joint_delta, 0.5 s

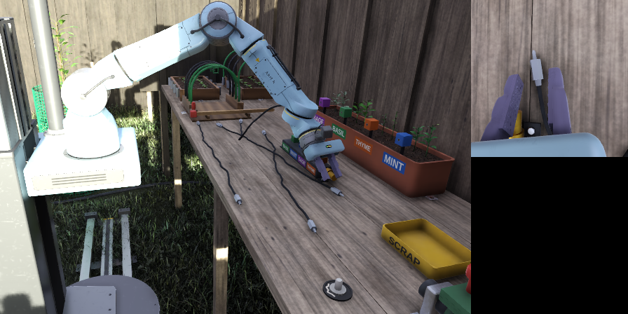R joints 5 59 -23 86 -60 30 -76, 646 -321 50, 14 -70 -70, -98 -18 -2, 29. Torso joints 530. Base. Camera 159 -1092 448, 27 89 -37, 96 -28 3

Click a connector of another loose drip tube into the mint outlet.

R516547509449505503498494 B500500500
